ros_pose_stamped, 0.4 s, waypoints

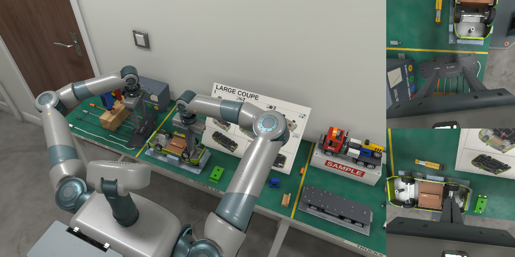R 522 45 889, 0 0 -100, 0 -100 0, 1. L 577 345 883, 0 0 -100, -98 -19 0, 74. Base. Camera -214 -372 1880, 61 33 -72, 44 -90 -4
right_pose: {position: {x: 0.5217, y: 0.0446, z: 0.8888}, orientation: {x: 1.000, y: -0.001, z: -0.001, w: 0.000}}
right_gripper: {position: 0.0014}
left_pose: {position: {x: 0.5768, y: 0.3447, z: 0.8831}, orientation: {x: 0.772, y: -0.636, z: 0.001, w: 0.000}}
left_gripper: {position: 0.0740}
base: {forward: 0.0000, left: 0.0000, turn_left: 0.000}

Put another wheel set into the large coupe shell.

right_pose: {position: {x: 0.5213, y: 0.0447, z: 0.8673}, orientation: {x: 1.000, y: -0.001, z: 0.000, w: 0.000}}
right_gripper: {position: 0.0003}
left_pose: {position: {x: 0.5769, y: 0.3445, z: 0.8832}, orientation: {x: 0.772, y: -0.636, z: 0.001, w: 0.000}}
base: {forward: 0.0000, left: -0.0001, turn_left: 0.000}
